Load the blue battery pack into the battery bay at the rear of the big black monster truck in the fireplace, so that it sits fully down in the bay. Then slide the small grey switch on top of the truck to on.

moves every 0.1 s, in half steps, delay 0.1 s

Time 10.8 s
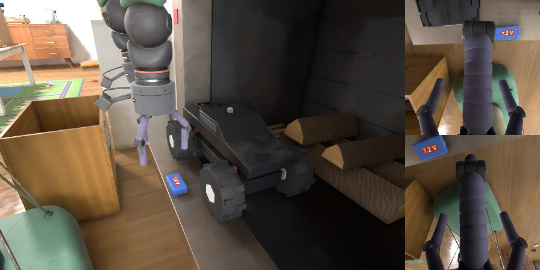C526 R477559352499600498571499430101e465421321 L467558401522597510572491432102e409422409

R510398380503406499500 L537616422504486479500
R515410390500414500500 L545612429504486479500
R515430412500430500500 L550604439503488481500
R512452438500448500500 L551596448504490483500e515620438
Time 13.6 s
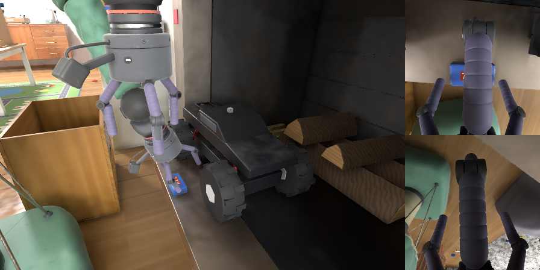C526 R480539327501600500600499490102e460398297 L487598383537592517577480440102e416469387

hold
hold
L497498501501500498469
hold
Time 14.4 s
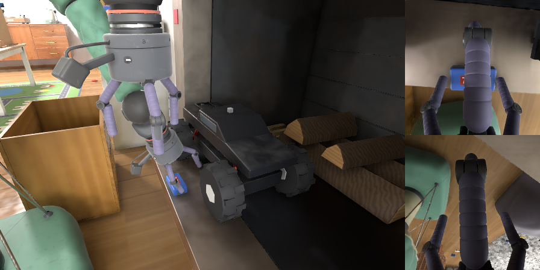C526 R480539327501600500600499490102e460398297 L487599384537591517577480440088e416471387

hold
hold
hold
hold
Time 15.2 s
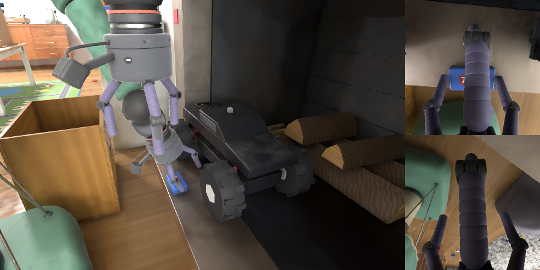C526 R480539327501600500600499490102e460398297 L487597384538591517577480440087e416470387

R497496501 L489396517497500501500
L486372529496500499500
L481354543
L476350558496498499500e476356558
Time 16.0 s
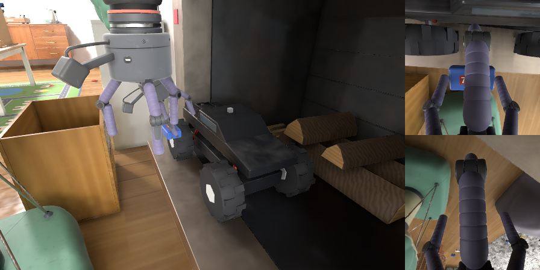C526 R480539328501600500600499490102e460398297 L483560398539591514577476441087e410435400

L496456572498500499500
L503476550
L503488528
L503494514500500500500
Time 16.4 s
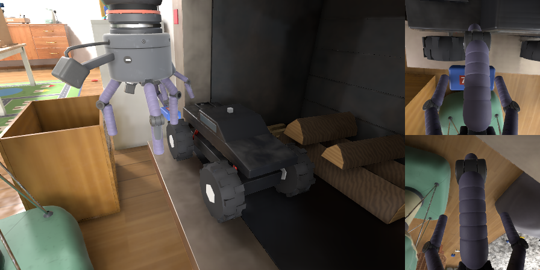C526 R480539328501600500600499490102e460398297 L483554409539591513577475441087e407428408

hold
hold
hold
hold
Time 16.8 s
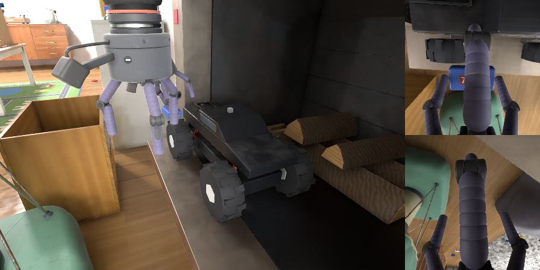C526 R480539328501600500600499490102e460398297 L483553410539591513577475441087e407428409

L504494512498500499500
L515492529497500498500
L529488555495502497500
L542486574493502496500
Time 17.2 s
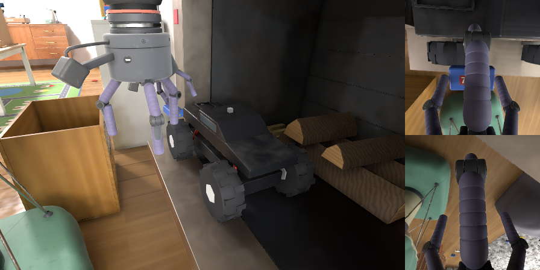C526 R480539328501600500600499490102e460398297 L484553413540591512577474441087e407428411

L559486582492502494500
L568488578492502494500
L576490570493500493500
L579490562494500494500
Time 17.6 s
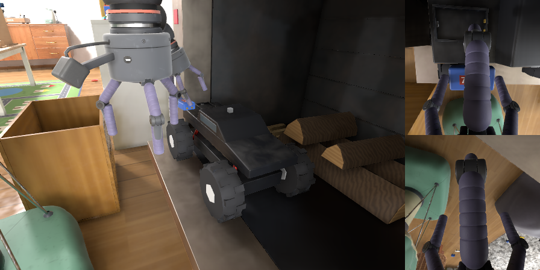C526 R480539328501600500600499490102e460398297 L494552425541591507576470442087e411429419

L579492555494500494500
L573494546493500496500
L557502533
L538506523
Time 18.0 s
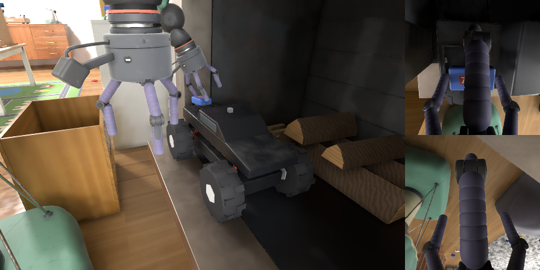C526 R480539328501600500600499490102e460398297 L506552434543590505575467443087e414437421

L520512513
L506514509499500497500
L499512509
L494506513
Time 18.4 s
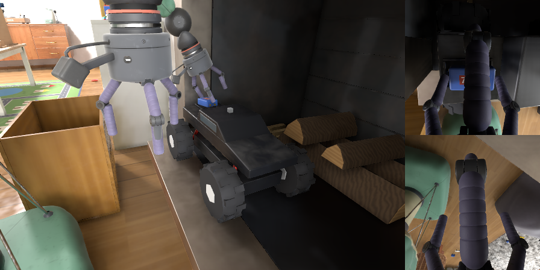C526 R480539328501600500600499490102e460398297 L510554436544590504575465443087e416444421

L493500514
L490498515
L491496513502500501500
L492496512503500502500
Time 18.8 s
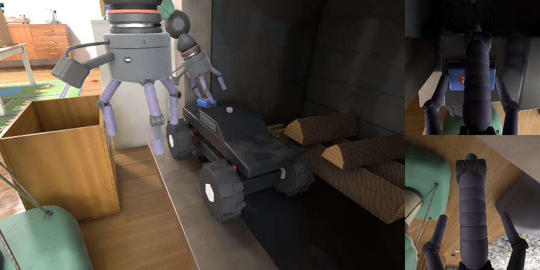C526 R480539328501600500599499490102e460398297 L509555438545589504575465444087e415445422

L494498506507500504500
L496498502509500504500
L498500499513500506500
L497500501514500507500
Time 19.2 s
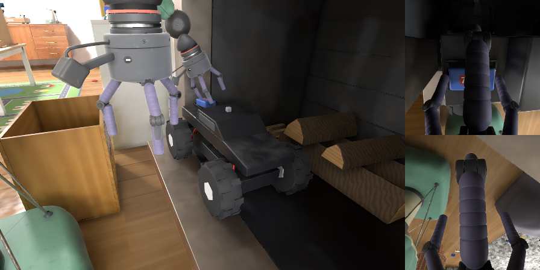C526 R480539327501600500599499490102e460398297 L509556439543590507575469442087e415445421

L498504499514500507500
L498508496516500505500
L498512496511502505500
L498516496508502503500
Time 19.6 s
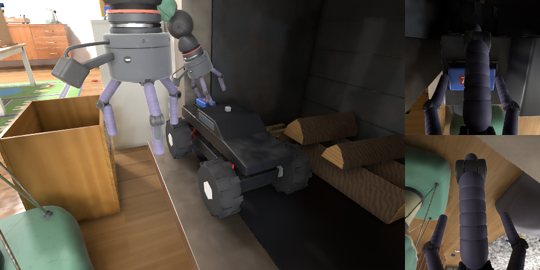C526 R480539328501600500600499490102e460398297 L509556439539591514577476440087e417446419

L497518498
L497518498
hold
L495514497500500500500
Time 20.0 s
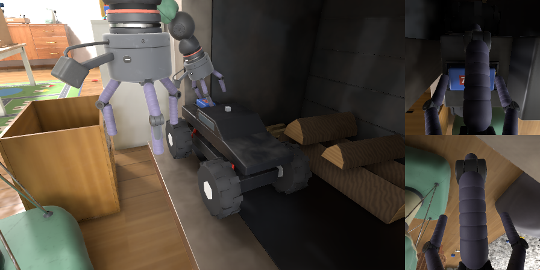C526 R480539327501600500600499490102e460398297 L509557439538591516577479439087e418448417

hold
hold
L494514498
hold
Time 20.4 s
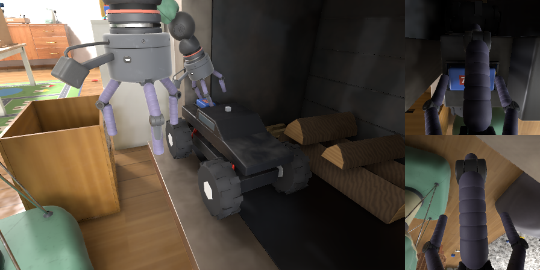C526 R480539327501600500599499490102e460398297 L509557439538591517577479439087e418448417

hold
L497510498
L498506496
L498502496
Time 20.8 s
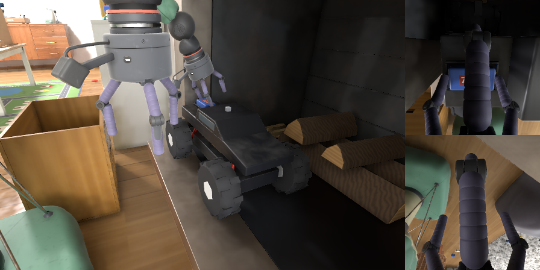C526 R480539328501600500599499490102e460398297 L509557439538591517577479439087e418448417

L498498496498500499514
L498496496
hold
hold
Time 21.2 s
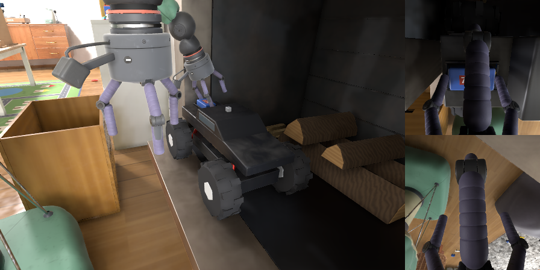C526 R480539328501600500600499490102e460398297 L509557438538591517577479439087e418447417

hold
hold
hold
hold
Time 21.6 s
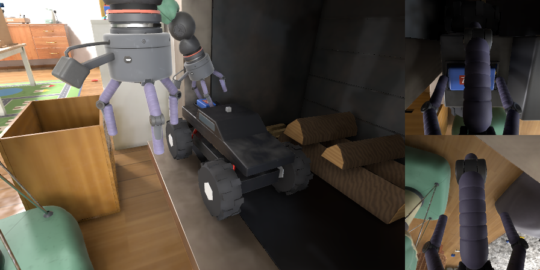C526 R480539328501600500600499490102e460398297 L509557438538591516577479439098e418447417

hold
L498488499
L498476499
L503460492
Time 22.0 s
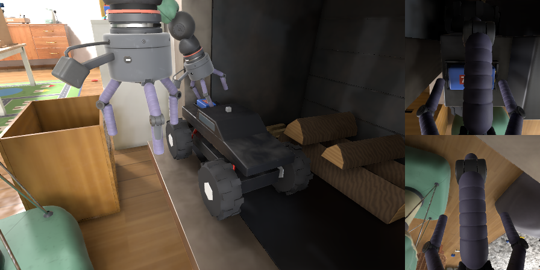C526 R480539328501600500600499490102e460398297 L509557438538591516577478439102e418447417

L507448483
L520450463498500499500
L531460442494500498500
L541480417486498496500
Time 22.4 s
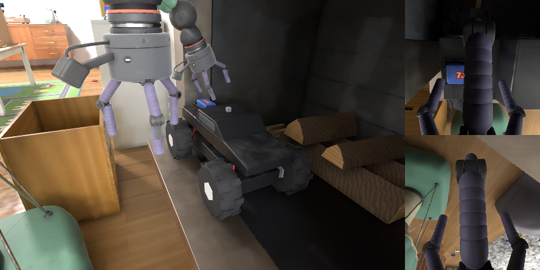C526 R480539327501600500599499490102e460398297 L511550435539591516576478440102e418442416

L547492404478498493500
L545500403478498493500
L538504413481500492500
L528510432
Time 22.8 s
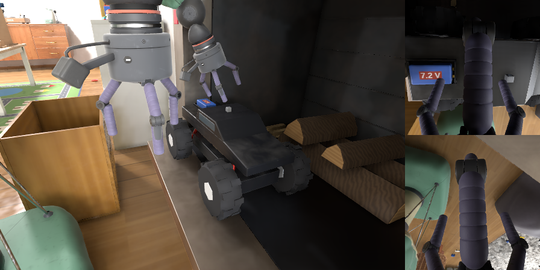C526 R480539328501600500600499490102e460398297 L519549420541591507576470443102e421443409

L518518454
L508520474
L503518488
hold
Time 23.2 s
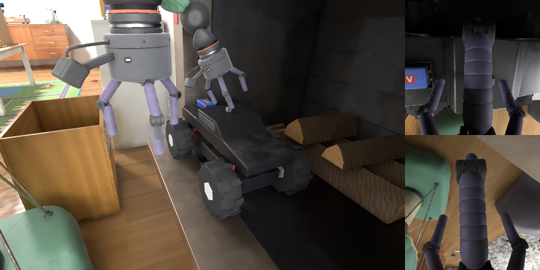C526 R480539328501600500600499490102e460398297 L522552413543590504576467444102e423448405

L498504499
hold
hold
hold
